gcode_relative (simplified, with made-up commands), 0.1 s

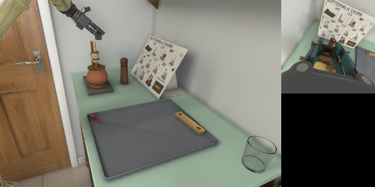R 857 0 336, 73 -21 -66, -27 -96 1, 36. Base. Camera 235 -982 521, 63 62 -46, 71 -70 3

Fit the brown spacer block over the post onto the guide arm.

G91 G1 X0.0 Y14.5 Z0.2 A0.0 B-0.3 C-1.0 S25.8
